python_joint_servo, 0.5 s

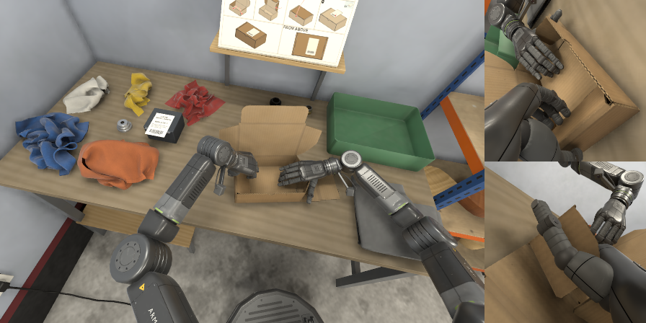R joints 60 30 -52 65 119 -65 -93, 576 -81 -11, 17 50 -85, -15 86 48, 15, tips 106 72 44, 22 106 124, 5 97 125, -13 87 121, -32 102 104. L joints 79 32 -64 78 89 -72 -63, 598 116 53, 29 7 -95, 10 99 10, 43, tips 15 -16 124, 21 -77 125, 4 -73 125, -13 -73 121, -28 -76 109. Torso joints 197. Base. Camera 211 214 734, 54 -14 -83, -16 -99 6
right.servo_j([1.054, 0.529, -0.907, 1.132, 2.084, -1.140, -1.627])
right.gripper.move(0.015)
right.move_thumb(0.106, 0.072, 0.044)
right.move_index(0.022, 0.106, 0.124)
right.move_middle(0.005, 0.097, 0.125)
right.move_ring(-0.013, 0.087, 0.121)
right.move_little(-0.032, 0.102, 0.104)
left.servo_j([1.379, 0.557, -1.118, 1.357, 1.552, -1.253, -1.101])
left.gripper.move(0.043)
left.move_thumb(0.015, -0.016, 0.124)
left.move_index(0.021, -0.077, 0.125)
left.move_middle(0.004, -0.073, 0.125)
left.move_ring(-0.013, -0.073, 0.121)
left.move_little(-0.028, -0.076, 0.109)
torso.move(0.197)
base.move(0.000, 0.000, 0.000)

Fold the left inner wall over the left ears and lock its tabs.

right.servo_j([1.045, 0.523, -0.908, 1.113, 2.088, -1.145, -1.635])
right.gripper.move(0.012)
right.move_thumb(0.106, 0.073, 0.044)
right.move_index(0.022, 0.108, 0.123)
right.move_middle(0.006, 0.093, 0.126)
right.move_little(-0.032, 0.103, 0.103)
left.servo_j([1.359, 0.571, -1.128, 1.335, 1.577, -1.229, -1.143])
left.gripper.move(0.031)
left.move_thumb(0.015, -0.026, 0.123)
left.move_index(0.021, -0.071, 0.125)
left.move_middle(0.004, -0.070, 0.125)
left.move_ring(-0.013, -0.068, 0.121)
left.move_little(-0.028, -0.071, 0.109)
torso.move(0.195)
base.move(0.000, 0.000, 0.001)
